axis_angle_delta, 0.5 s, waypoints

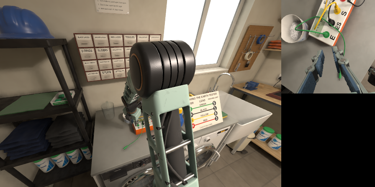R 511 -28 1062, 30 -15 -94, -76 -64 -14, 24. Base. Camera 5 104 1605, 82 -29 -49, -34 -94 0

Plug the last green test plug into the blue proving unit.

position: -1.2 0.5 -0.5; rotation: 0.80 0.42 -0.44 21.6
base: 0.0 0.0 0.0
